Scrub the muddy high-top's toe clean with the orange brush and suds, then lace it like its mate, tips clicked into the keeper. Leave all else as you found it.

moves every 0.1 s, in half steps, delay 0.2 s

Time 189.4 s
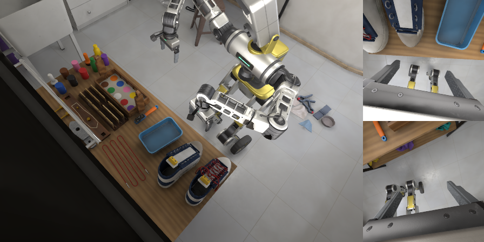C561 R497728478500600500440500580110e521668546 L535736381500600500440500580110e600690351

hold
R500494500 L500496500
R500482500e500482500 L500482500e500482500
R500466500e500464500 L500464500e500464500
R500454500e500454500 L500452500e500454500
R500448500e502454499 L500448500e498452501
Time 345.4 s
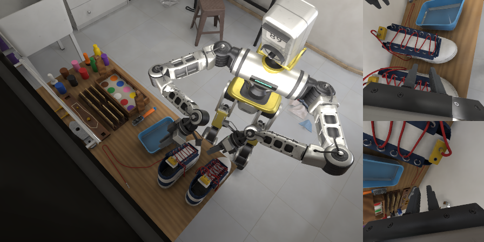C561 R490724344435574481485463408016e487695415 L545740344431571489553561560028e642679314

R434540486499534454500
R436540485498536454500
R447550486498534456500
R463564489499532460500
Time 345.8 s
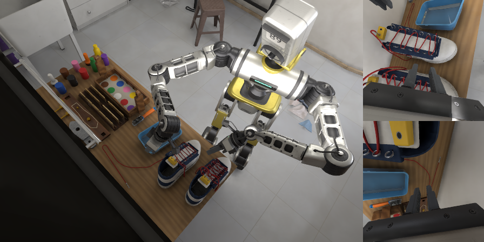C561 R476732342462592495450475417016e487696415 L545740344431571489553561559028e642680314

R482584491499528465500
R498590494498524469500
R501560497500516481500
R502520499500506494500
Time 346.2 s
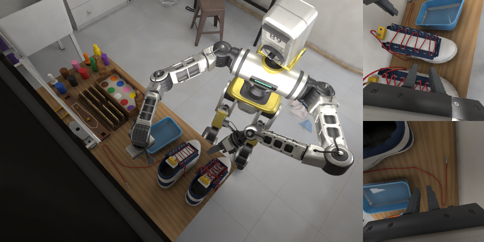C561 R468746339492600500426494433016e491700409 L545740344431571489553561559028e642679314

L500500500
hold
R498500501
R497500503 L498500501 B500500501
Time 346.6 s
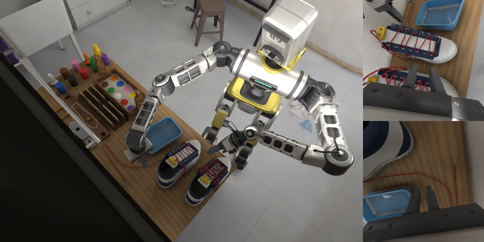C561 R469754339501600500422501438016e492703407 L545740344431571489553561559028e642679314

L499500503500502500500 B500500502
R497500505 L497500503 B500500504
R496500506500502500500 L496500501 B500500506
R494500508 L495500504 B500500508
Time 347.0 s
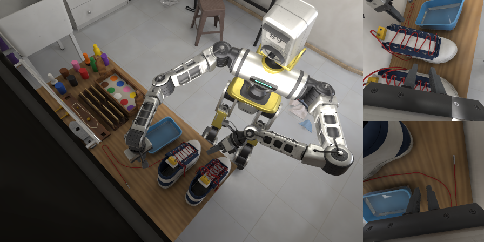C561 R468754339500600500422500438016e492703407 L545740344431571489553561559028e642680314

R493500511500502500500 L496500506500502500500 B500500509
R492500515500502500500 L492500507500504500500 B500500511
R489500518500504500500 L490500508500504500500 B500500513
R486500521500504500500 L489500510500504500500 B500500514
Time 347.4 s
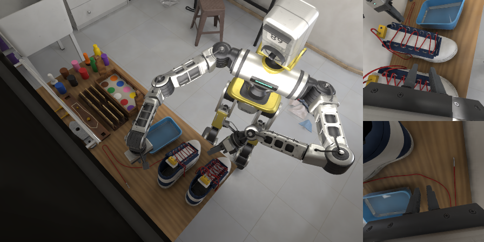C561 R469754338500600500422500437016e492703406 L546740343431571488552561560028e644680315

R485500524500504500500 L485500511500506500500 B500500515
R484500528500506500500 L484500514500506500500 B500500517
R483500531500508500500 L484500514500506500500 B500500518
R479500532500508500500 L482500515500506500500 B500500519
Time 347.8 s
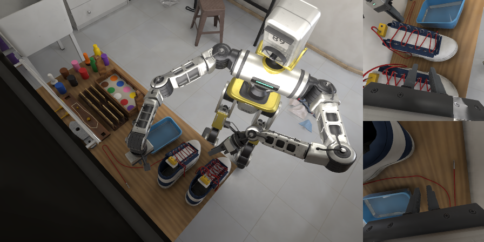C561 R470754336500600500423500436016e491704405 L547740342431571488552561560028e646679317

R478500535500506500500 L480500517500508500500 B500500520
R477500537500506500500 L478500518500508500500 B500500521
R477500539500508500500 L477500518500508500500 B500500522
R476500542500510500500e483492539 L477500518500508500500 B500500523
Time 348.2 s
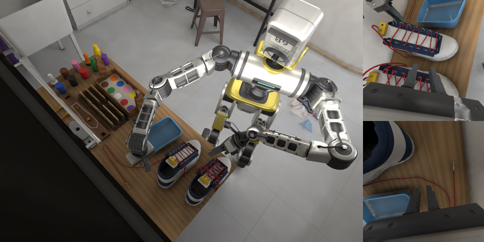C561 R471754335500600500424500435016e488704405 L548740342431571487552560561028e648679320

R473500545500510500500 L477500520500508500500 B500500523
R473500545500508500500 L475500521500508500500 B500500523
R471502547500508500500 L472500522500510500500 B500500524
R471500547500510500500 L472500522500510500500 B500500525
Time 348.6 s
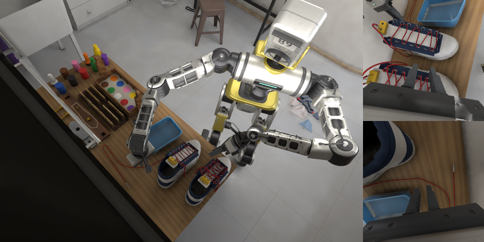C561 R471754334500600500423500436016e486703405 L548740342431571487551560561028e650679323

R471500547502510499500 L473498521500510500500 B500500525
R471500547502510499500 L473498521500510500500 B500500524
R470500548500510500500 L472500522498510501500 B500500524
R468500551500510500500 L472500524500510500500e471492508 B500500524
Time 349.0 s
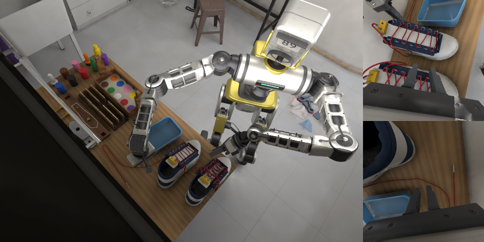C561 R471754334500600500424500435016e484702405 L548740341432572487551560561028e651679328

R470500550500510500500e487486544 L473500521500510500500e473492507 B500500523
R471500547500510500500e489480544 L473500521500510500500e475496506 B500500523
R471500545500508500500 L473500521500510500500e474500504 B500500522
R473500545500508500500 L473502521500508500500e475496506 B500500522
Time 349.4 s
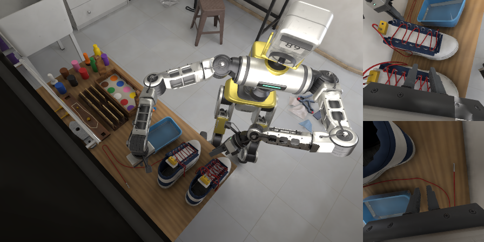C561 R471754335500600500424500435016e483700406 L548740342431572487551561561028e652678331

R473500545500510500500 L475500521500508500500e477496506 B500500521
R475500544500510500500 L477500520500508500500 B500500520
R476498542499508498500 L477498518501508502500 B500500518
R475500540500508500500 L477500518500508500500 B500500517
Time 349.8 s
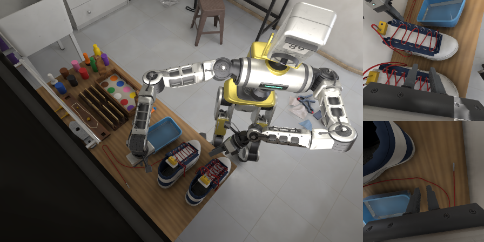C561 R471754335500600500423500436016e482696406 L548740342432572487552560561028e652677335

R477500537500506500500 L478500518500508500500 B500500516
R480500534502506499500 L480500515500508500500 B500500515
R481500532502506499500 L482500515500506500500 B500500514
R482500529500506500500 L484500514500506500500 B500500512
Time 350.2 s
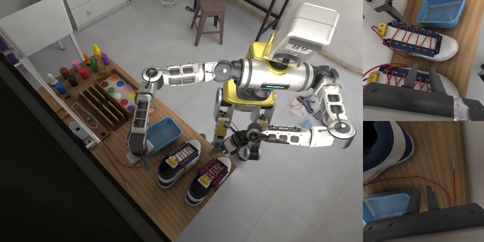C561 R470754336500600500423500436016e481691407 L547740343431571487552561560028e652677338

R482500529500506500500 L485500513500506500500 B500500510
R485500526500506500500 L485500511500506500500 B500500508
R486500521500504500500 L488500508 B500500507
R489500518500504500500 L490500508500502500500 B500500506
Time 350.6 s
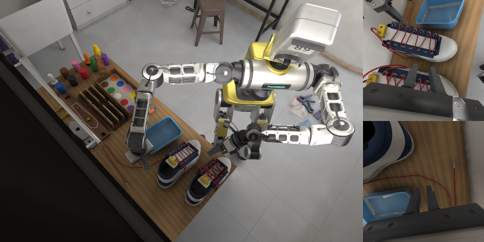C561 R469754338500600500422500437016e481687408 L546740343431571488553561560028e651677340

R492500513 L492500507500502500500
R493500511500502500500 L494500506500504500500 B500500501
R495500510 L495500504
R496500508 L497500503
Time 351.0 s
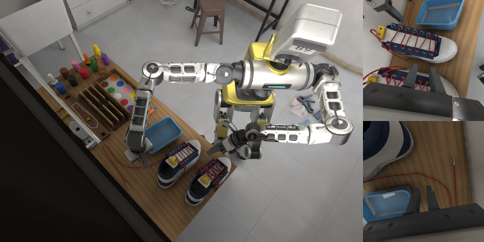C561 R469754339500600500422500438016e482685408 L545740344431572489553561559028e651677341

hold
R498500501500502500500
L498500501
R501500502
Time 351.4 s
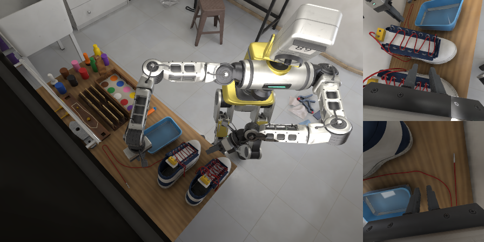C561 R468754340500600500421500438016e482684410 L545740344431572489554561559028e650677341

hold
R500500500
hold
R500500500500500500497
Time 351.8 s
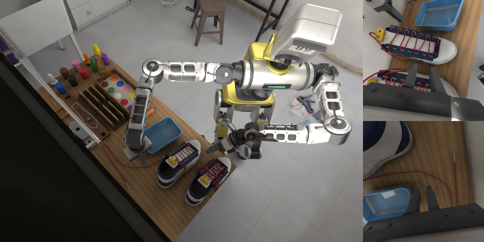C561 R468754341500600500421500439016e482684410 L544740344431572489554561559028e650677341

R485508482497500503500
R463520453493500511500
R452528432490500514500
R449530428488500515500
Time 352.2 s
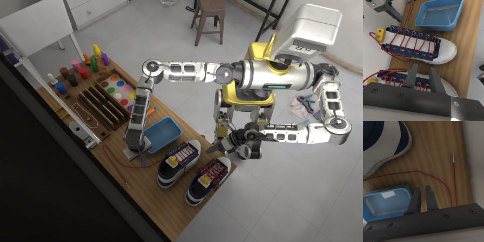C561 R466754339499600499421499439013e482685409 L544740345431572489554561559028e650677341

R447528429489500516500
R445528430489500516500
R459522446491500511500
R481510475
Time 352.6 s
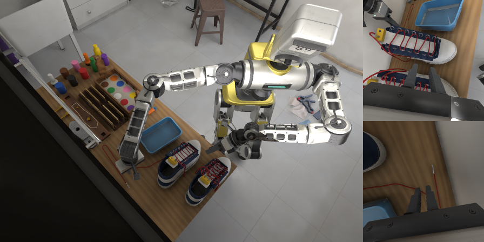C561 R455760325489599492422486439013e483695397 L544740345431572489554561559028e650677341

R496500495497500503500
R500498500499500503500
hold
hold
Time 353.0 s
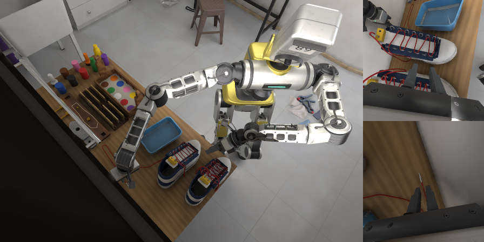C561 R450763318484598487422479440013e485699391 L544740344431572489554561559028e650677341

R496524499
R492560496497498503500
R492572496
R497556499
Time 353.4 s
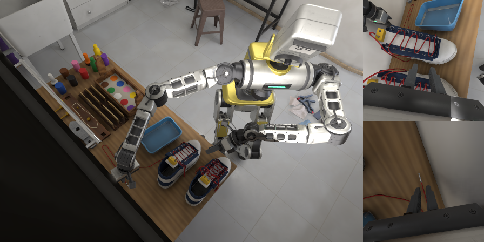C561 R450765317483598487423479440013e486700390 L544740345431572489554561559028e650677341

R500530500
R500512500500498500500
hold
R498504501500500500487
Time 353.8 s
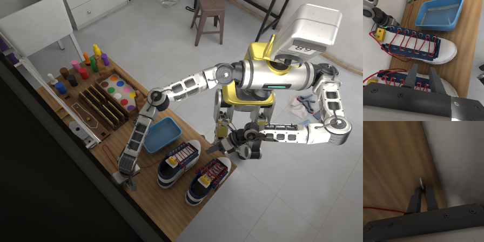C561 R449777317482597486423478440014e488704388 L544740344431572489554561559028e650677341

hold
hold
hold
hold
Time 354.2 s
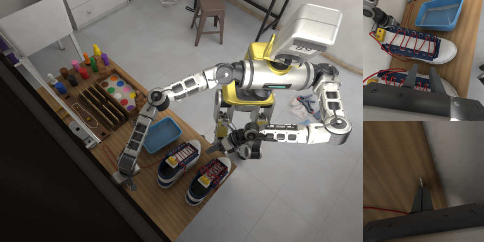C561 R449777317482597486424477439000e488704388 L545740345431571489554561559028e650677341

hold
hold
hold
R500504500500500500513
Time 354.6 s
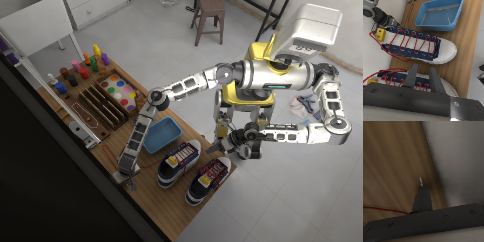C561 R449777317482597486424477439000e487704388 L545740345431571489554561559028e650677341

R500500500
R500496500502500499500
R502496499504494494500
R502500499508488491500
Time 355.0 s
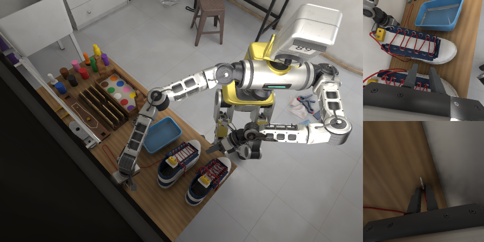C561 R449777317482597486424477439013e487704388 L544740345431572489554561559028e650677341

R499502498510486491500
R497504499508488491500
R500504500504492494500
R500506500
